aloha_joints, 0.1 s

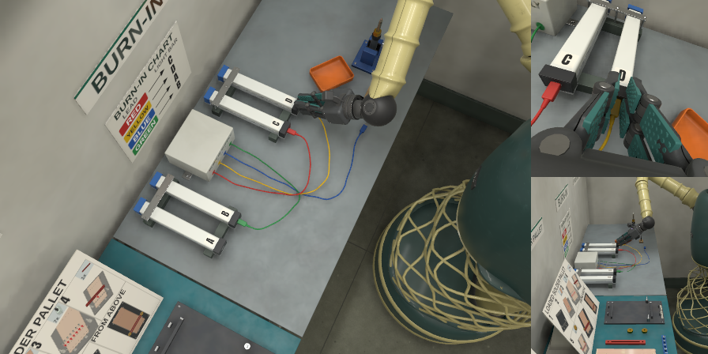R joints 123 27 51 135 41 76 124, 675 -51 73, 82 -5 -57, -6 -100 0, 12. Torso joints 472. Camera 490 598 1307, 15 -31 -94, -92 -40 -2
[2.149, 0.479, 0.886, 2.348, 0.715, 1.323, 2.161, 0.11, 0.472]

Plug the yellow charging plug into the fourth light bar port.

[2.151, 0.479, 0.887, 2.345, 0.726, 1.318, 2.153, 0.29, 0.472]
